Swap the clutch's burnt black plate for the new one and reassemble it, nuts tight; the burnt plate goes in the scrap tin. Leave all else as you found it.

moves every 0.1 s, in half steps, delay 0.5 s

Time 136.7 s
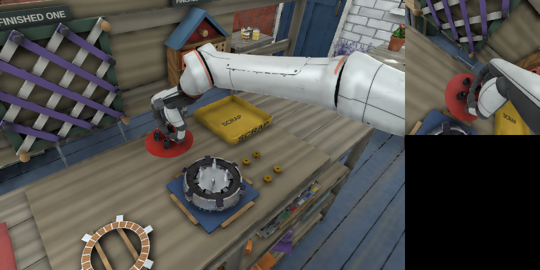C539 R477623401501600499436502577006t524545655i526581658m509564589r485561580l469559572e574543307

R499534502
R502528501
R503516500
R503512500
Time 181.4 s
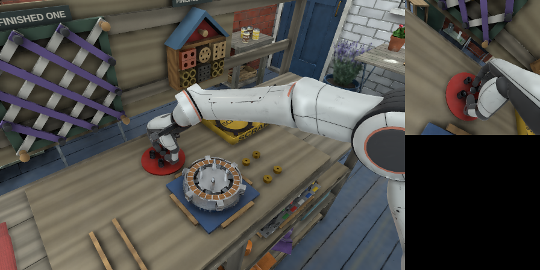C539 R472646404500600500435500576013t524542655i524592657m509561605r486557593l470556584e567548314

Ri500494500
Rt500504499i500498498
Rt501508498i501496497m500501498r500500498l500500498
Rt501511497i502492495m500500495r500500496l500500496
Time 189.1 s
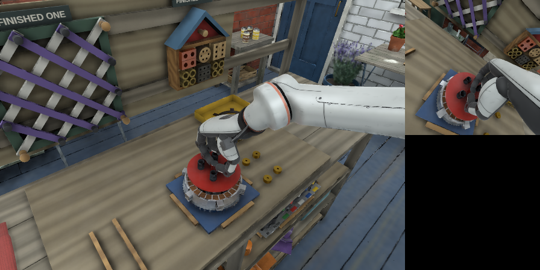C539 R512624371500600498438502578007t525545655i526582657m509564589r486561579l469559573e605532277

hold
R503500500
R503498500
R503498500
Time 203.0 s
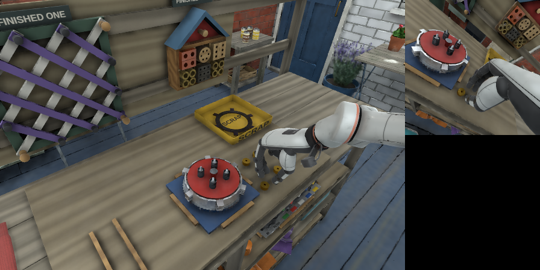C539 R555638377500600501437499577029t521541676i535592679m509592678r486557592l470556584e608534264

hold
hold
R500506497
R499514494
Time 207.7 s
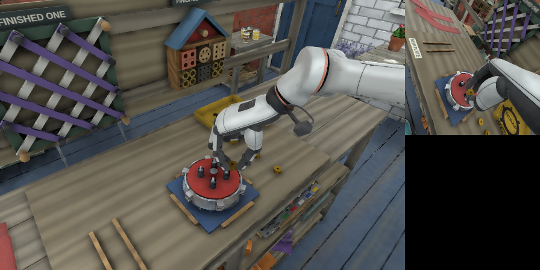C539 R519614364501600500403501524015t522546676i534582678m508583678r486561579l469559572e606532274

R498508499
hold
hold
hold
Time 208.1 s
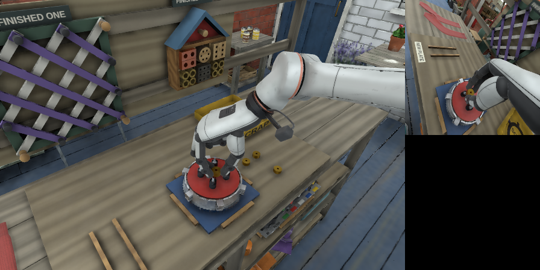C539 R512617362501600500402501518015t522546676i534582678m508583678r486561579l469559572e603532278

R501500498
R501502498
R500504497
R501504498
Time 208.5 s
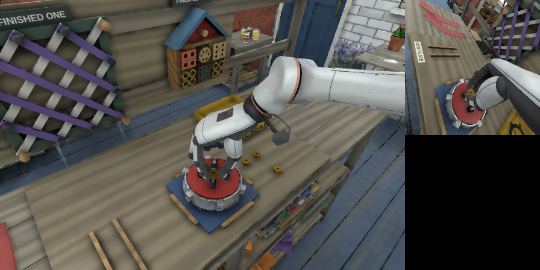C539 R511618361500600500402500518015t522546676i534582678m508583678r486561579l469559572e603532278

R501502498
R502502501
R500502500
R501502498
R503502500
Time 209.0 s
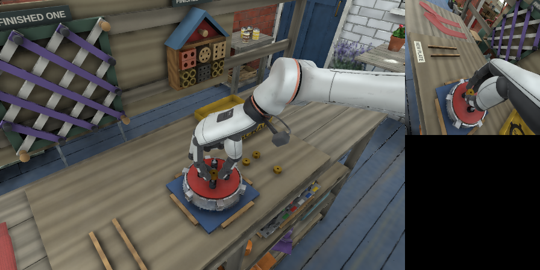C539 R511619361500600500402500518015t522546676i534582678m508583678r486561579l469559572e603532278

R502502501
R502504501
R503506500
R502498501
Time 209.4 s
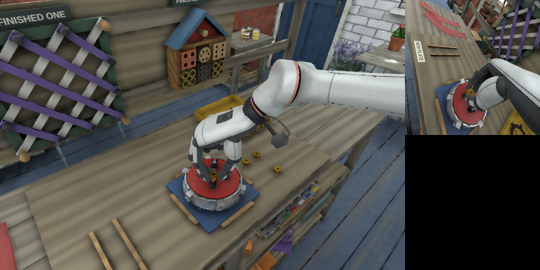C539 R511620361500600500402500518015t522546676i534582678m508583678r486561579l469559572e603532279

hold
hold
hold
hold
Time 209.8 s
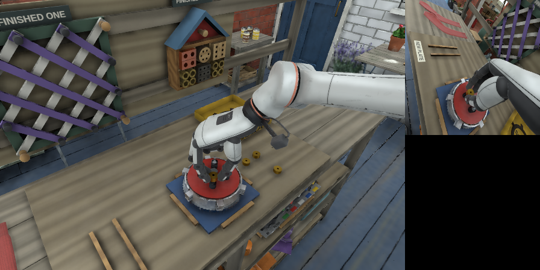C539 R511621361500600500402500518015t522546676i534582678m508583678r486561579l469559572e603532279

hold
R502500501500516500500
R502500501500532500500
R503502500500542500500
R503502500500546500500
R503504500501546498500
R503504500501544498500
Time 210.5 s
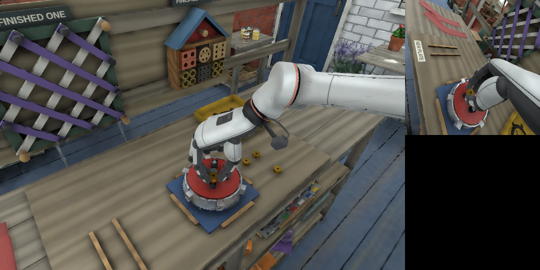C539 R511621361500600500402500520015t522546677i534582678m508583678r486561579l469559572e603532278

R503504500501542498500
R503504500501542498500
R503504500501544498500
R503506500501544498500t500520494
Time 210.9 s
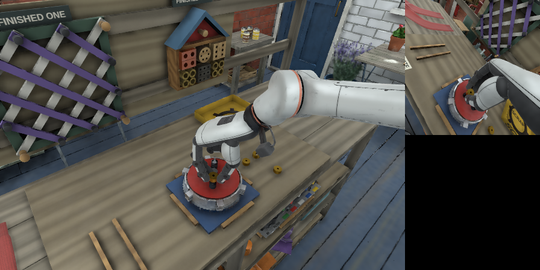C539 R511621361500600499411500546015t522546676i534582678m508583678r486561579l469559572e607533274

R503506500501544498500
R503506500500552497500
R502506501500558497500
R502504501500562497500
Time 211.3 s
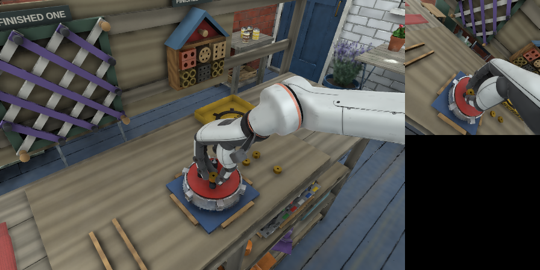C539 R511621361500600500434500575015t522546676i534582678m508583678r486561579l469559572e611533271

R503504500500564497500
R503504500500558497500
R503504500500546497500
R503504500498530499500
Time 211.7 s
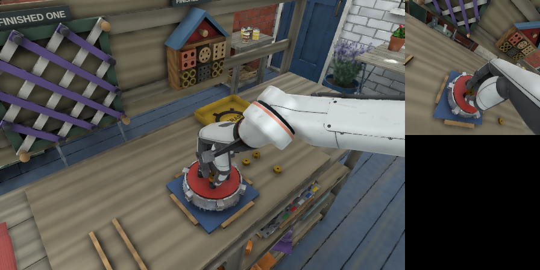C539 R511621361499600500466500594014t521546676i534581678m508583678r486561579l469559572e609533274

R503504500498518499500
R503504500498510499500
hold
hold
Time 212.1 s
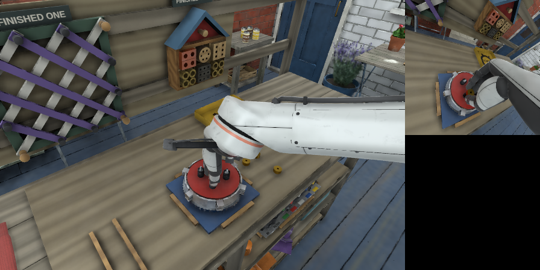C539 R511621361499600501509499600015t521546677i534581678m508583678r486561579l469559572e601532279

Rt501511497i499495498m500494497
R503502500t500501500i500499500m500499500
Rt500499500i500501500m500501500
R503500500498500499500t500499500i500502500m500502500
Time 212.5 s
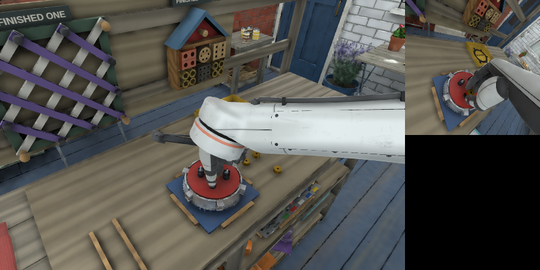C539 R511621361499600501521499598014t520546676i534581678m508583678r486561579l469559572e598533281

R506490499t500499500i500502500m500502500
R507480501t500498500i500503500m500503500
R516470506500496500500t500494500i500510500m500508500r500499502l500499502
R528468513500492500500t501495500i499509500r500497509l501497508
R549476525500484500500t501499500i499506500r500499507l501498505
R567490535500474500500r500499504l501497505
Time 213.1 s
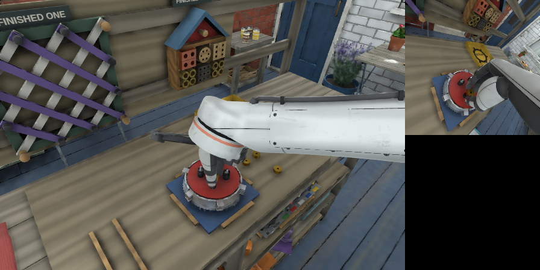C539 R511621361500600500521500598019t520544677i534583678m508584678r486561579l469559572e598533281

R580500541500466500500m501500500r500497505l501498504
R586502543500464500500r500498507
R585502542500464500500
R582502539502464501500l500500502
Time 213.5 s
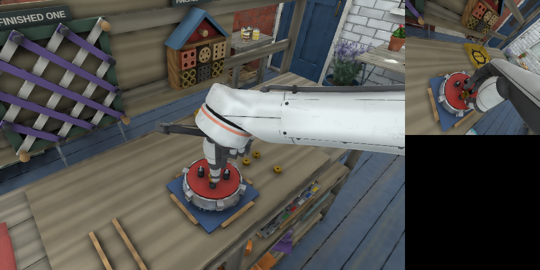C539 R515615363500600500517500599033t521538677i534592678m508592678r486559585l469557577e604532278

R576504537502466501500
R566506534502470501500l500501502
R561512533503470500500
R558522530501470498500
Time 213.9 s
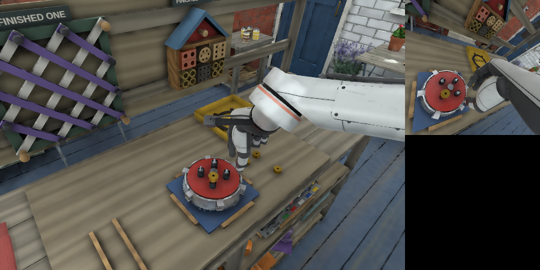C539 R532615372500600499491501600031t521540677i533593678m509593678r486556592l470555582e613534268

R555532528501472498500
R551540527502472501500
R548546524502472501500
R542548522502476501500
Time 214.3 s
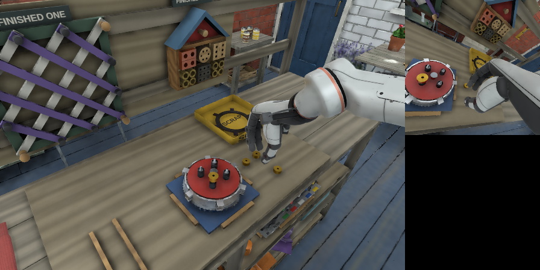C539 R547616380499600499466501594031t521540677i533593678m509593678r486557594l469555584e612534261

R534546518501482498500
R525540513501490498500
R515534507500496500500
R509526502500498500500
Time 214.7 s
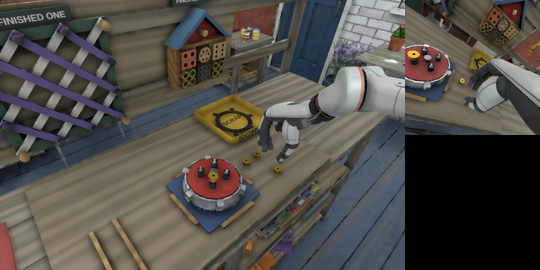C539 R559624386500600499447500584031t521540677i533593678m509593678r486557594l469555584e606533265

R503518500
R501512498
hold
hold
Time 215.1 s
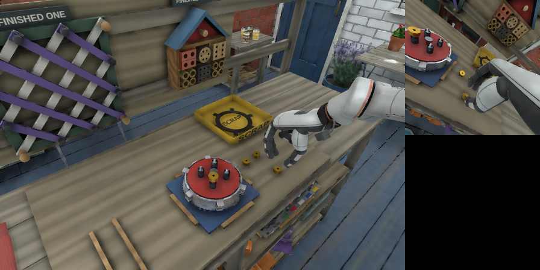C539 R565632389500600500437500578031t521540677i533593678m509593678r486557594l469555584e604533271

R500500500
R501508498
R503518497
R503524497
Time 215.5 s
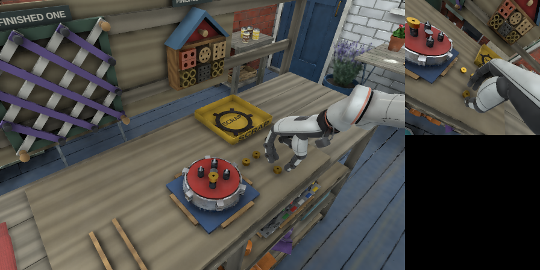C539 R566637390500600500437500577031t521540677i533593678m509593678r486557594l469555584e604532274

R501524498
R500520500
R501514498
R501508498
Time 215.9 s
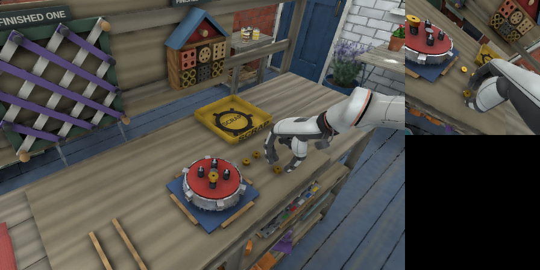C539 R567639389500600500437500577031t521540677i533593678m509593678r486557594l469555584e604532274

hold
hold
Rt500506500i500494500m500494500
hold
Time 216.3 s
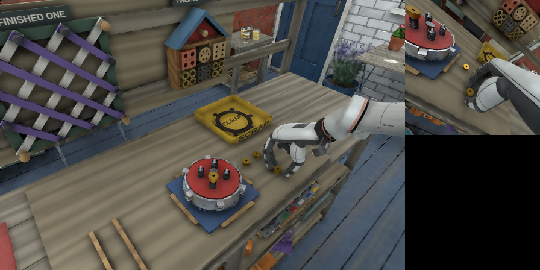C539 R567643389500600500437500577031t521540677i533593678m509593678r486557594l469555584e603532276

Rt500506500i500494500m500494500
R500500500t500508500i500494500m500494500
Rt500507500i500494500m500494500
Rt500503499i500496500m500499500
Rt501511496i499496498m499496497r500500499l501500499
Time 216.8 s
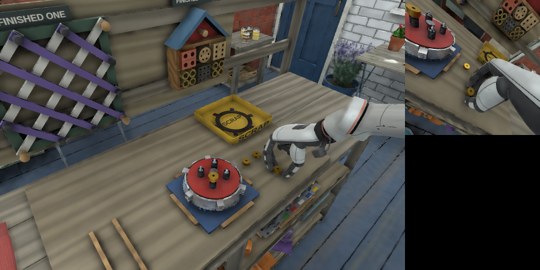C539 R567644389500600500437500577025t521542677i534588678m509588678r486557594l469555584e603532276

Rt502519494i498493497m499493496r500500496l501501496
R500500500t502524492i498491496m499490495
Rt502522493r500500496l501501496
Ri498490497r500500496l501501497
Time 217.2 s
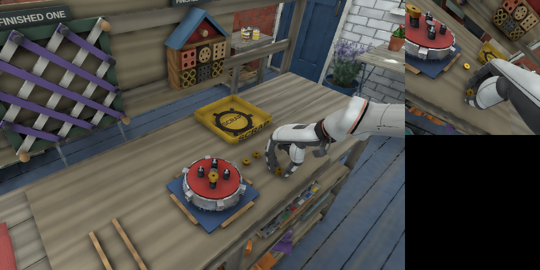C539 R567644389500600500437500577019t521544678i534584679m509584679r486557594l469555584e603532276

Rt501520494m500490496r500500496l501501497
Rr500501496l500501497
Ri498489496r500501496l500501497
hold
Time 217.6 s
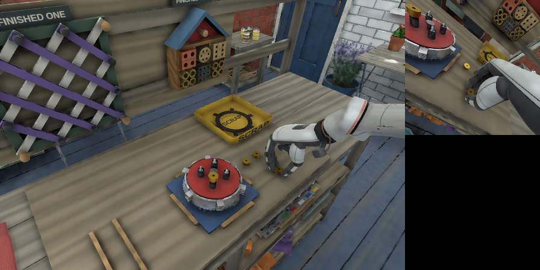C539 R567644389500600500437500577015t522548676i534584678m509584678r486557589l470556580e603532276

Rr499501496l500501497
hold
R500492500
R500482500i498490497r500502498l500501499
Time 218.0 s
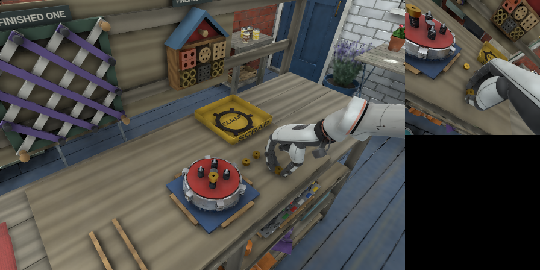C539 R567644389500600500437500577015t522547677i533584678m509584678r486558585l470558577e603532276

R498466499500498500500
R493452496500496500500
R480440493500490500500
R461434488500482500500
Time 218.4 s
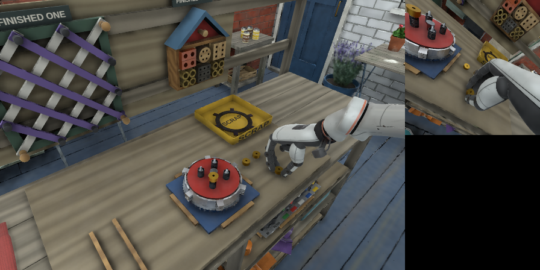C539 R567643389500600500437500577015t522547677i534584678m509584678r486558581l469559573e603532276

R443434484500476500500
R431434479500472500500
R424438476499470502500
R418444474499468502500
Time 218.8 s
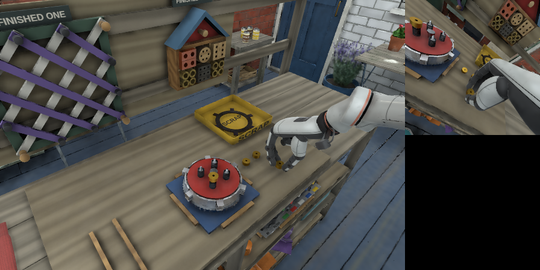C539 R565635389500600500435500576015t522547677i534584678m509584678r486560580l469560573e604533273

R412456474499468502500
R408474473499470502500
R406490472499470502500
R405498470497470503500
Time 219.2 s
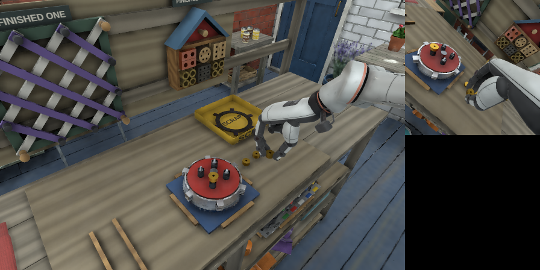C539 R552621385501600501422500562015t522547677i534584678m509584678r486560580l469560573e605533271

R410502474497472503500t500520494r499501499
R417504475499476504500
R425506477499480504500
R437506482500486503500
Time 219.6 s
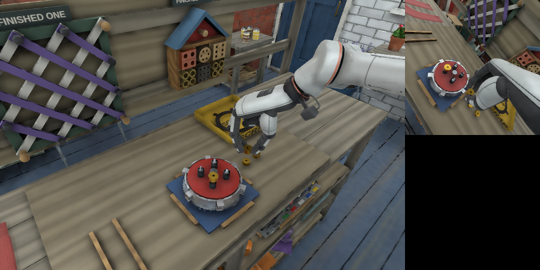C539 R531613379501600501408501540015t522547677i534584678m509584678r486560580l469560573e604532277

R450508485499492502500
R463512488
R480516493
R491514495500500503500
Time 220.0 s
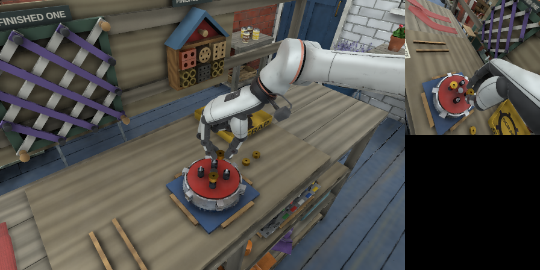C539 R514613374501600500403501524015t521547677i534584678m509584678r485561579l469560573e600533283

R498510499
hold
hold
hold
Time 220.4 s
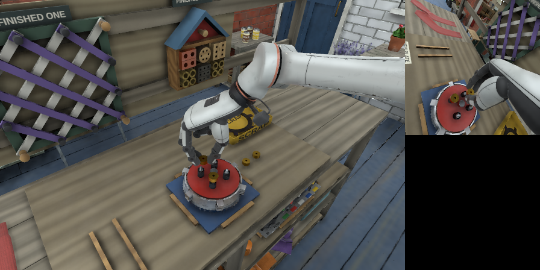C539 R504616371501600500402501519015t521547677i534584678m509584678r485561579l469560573e596533288

hold
R501502498
R501504498
hold
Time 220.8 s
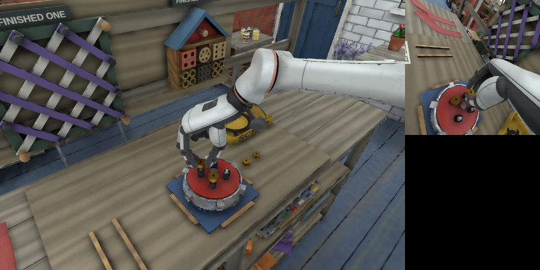C539 R503618371500600500402500519015t521547677i534584678m509584678r485561579l469560573e596533288

R503500500
R503502500
hold
R501502498
hold
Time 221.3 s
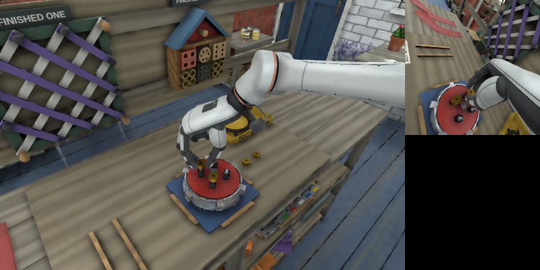C539 R503619371500600500402500519015t521547677i534584678m509584678r485561579l469560573e596533288

R501502498
R501502498
R501506498
R502506501
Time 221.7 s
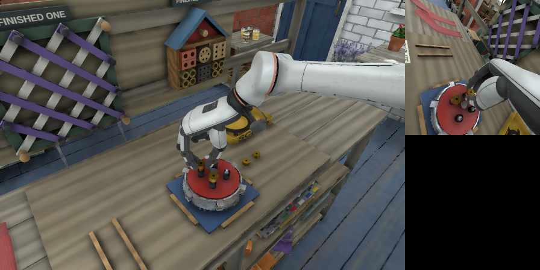C539 R503619371500600500402500519015t521547677i534584678m509584678r485561579l469560573e596533288

R502504501
R501498498
hold
hold
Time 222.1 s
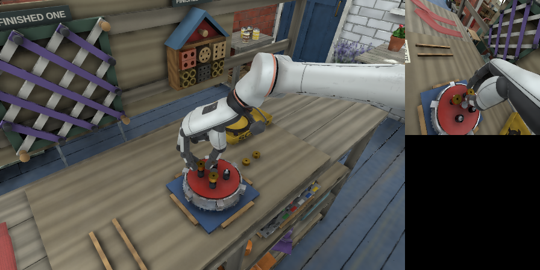C539 R503620371500600500402500519015t521547677i533583678m509584678r485561579l469560573e596533288

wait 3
R500500500500514500500
R500500500500532500500
R501502498500542500500
R501502498501546498500
R501504498501548498500
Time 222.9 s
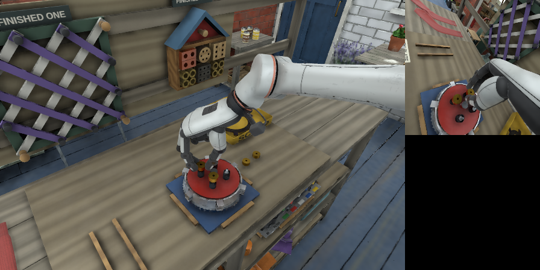C539 R503621371500600500402500519015t521547677i533583678m509584678r485561579l469560573e596533288

R501504498503546500500
R501504498503546500500
R501504498501544498500
R501506498501544498500
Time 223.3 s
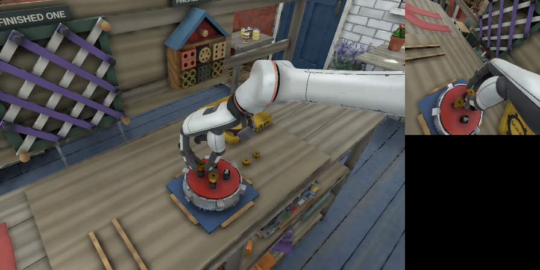C539 R503621371500600499409500542015t520547677i533583678m509584678r485561579l469560573e598533285

R503506500500546497500
R503504500500548497500
R501506498500554497500
R501506498501560498500
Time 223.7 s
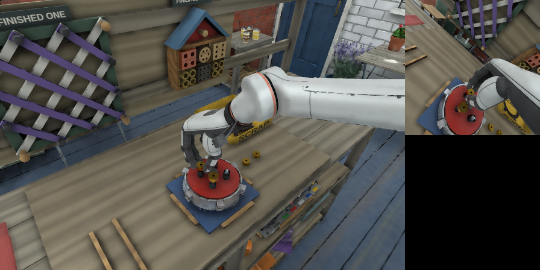C539 R503621371499600500432500573015t520547677i533583678m509584678r485561579l469560573e601532280

R502504501501564498500
R502504501500562497500
R500504500500552497500
R501504498500542497500
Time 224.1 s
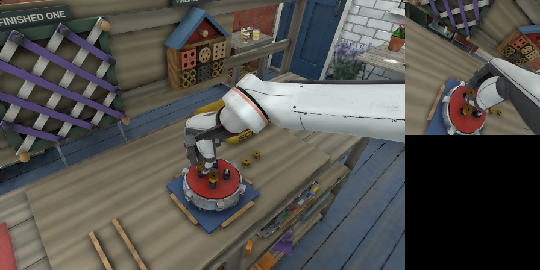C539 R503621370499600500463500593015t520547677i533583678m509584678r485561579l469560573e600532281

R501504498500528497500
R503506500498516499500t503520494i498490496r500501500
R503504500498506499500
hold
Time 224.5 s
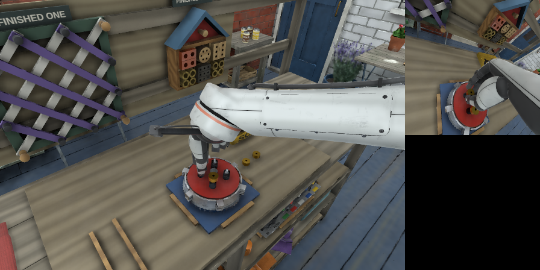C539 R503621371499600500503500600015t520547677i533583678m509584678r485561579l469560573e594533284

hold
Rt502513497i499494498m500493498
R501502498t500503499i500498499m500498499
Rt500499500i500501500m500501500
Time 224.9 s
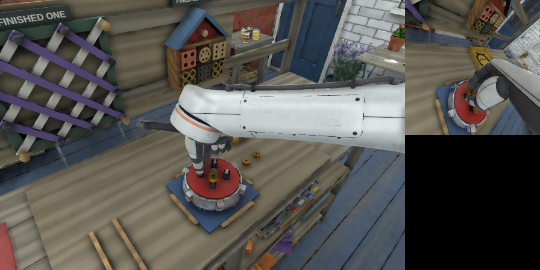C539 R503621371499600501521499598015t520547677i533583678m509584678r486561579l469560573e588534286

R501500498t500499500i500501500m500501500
R503490500t500498500i499502500m500502500
R506480502t500498500i500502500m500503500
R516470508500496500500t501494500i500507500m500507500r500499502l500499502
R527468517500490500500t501496500i500507500m500506500r500500505l501497507
R545478530500478500500m500503500r500498505l501498505
R559492541500468500500r500497509l501497507
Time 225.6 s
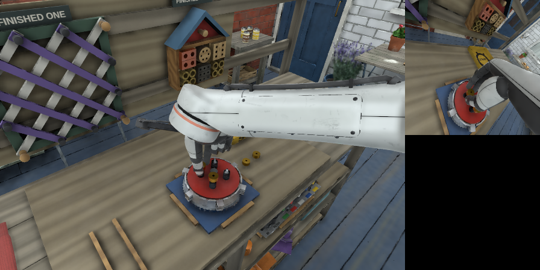C539 R502621371500600500521500598019t520545677i534585678m509586678r486561579l469560573e588534287

R571498549500460500500t501501500l501498505
R574502551500456500500r500501505l501498504
R573506550500458500500r500500503l501500503
R570508548502458501500r500500503
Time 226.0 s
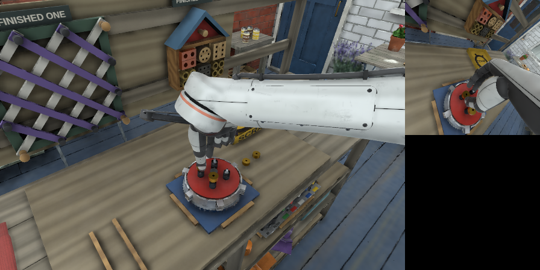C539 R506615373500600500515500599031t520540677i534592678m509593678r486560583l469558577e594533284

R561516543502460501500r500499502
R555528538502464501500
R547538534502466501500
R541546529502466501500
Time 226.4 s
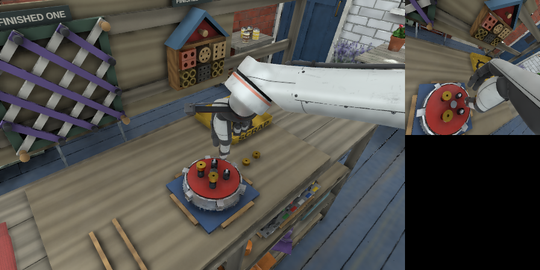C539 R521615384501600499485501599031t521541677i534593678m509592678r486558591l470555583e602532279

R535550524502470501500
R530548520502478501500
R523544514502484501500
R514536509502490501500
